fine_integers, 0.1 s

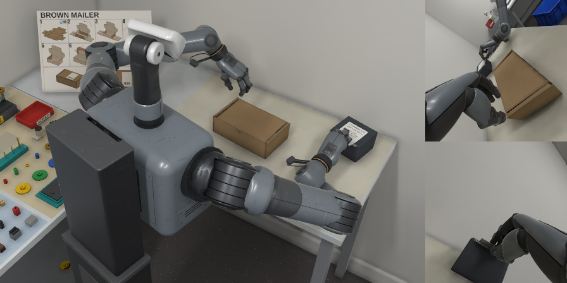R 713 -157 886, 87 9 -48, 49 -3 87, 0, tips 17 40 123, 24 54 124, 6 55 124, -13 40 62. L 636 228 928, 26 0 -97, -17 99 -5, 32, tips 17 -22 124, 26 -70 125, 6 -71 125, -13 -40 67. Base. Camera -532 -719 2035, 55 50 -67, 68 -73 2
71302,-15701,88615,15790,16141,10295,0,1687,4013,12253,2414,5420,12424,560,5494,12430,-1323,4046,6197,63550,22838,92777,-2484,28710,-358,3172,1674,-2225,12401,2565,-7033,12463,560,-7062,12455,-1311,-4029,6679,0,0,0

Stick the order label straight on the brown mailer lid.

70220,-15604,91294,15784,16156,10308,0,1789,4660,12065,2414,4920,12224,560,4894,12230,-1322,4046,5897,63468,22846,92853,-2483,28701,-360,3166,1714,-2185,12401,2568,-6984,12463,560,-7115,12453,-1315,-4028,6689,-1,0,1
